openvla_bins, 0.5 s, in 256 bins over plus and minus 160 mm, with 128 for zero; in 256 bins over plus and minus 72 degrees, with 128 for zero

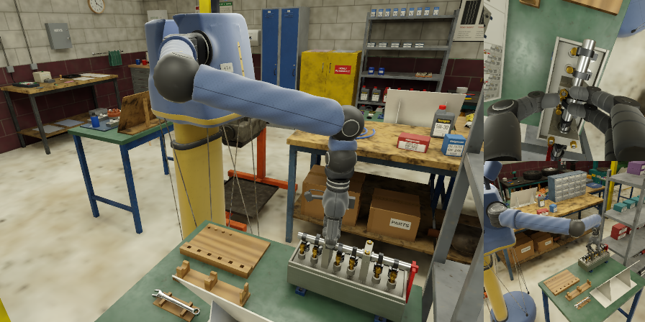R 261 234 909, 1 92 40, 31 -39 87, 13, tips 0 -19 158, 15 17 160, -15 16 160. Camera 763, -2 -91 -41

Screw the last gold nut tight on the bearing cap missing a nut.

127 126 133 126 39 89 22 128 128 128 128 128 128 128 128 128
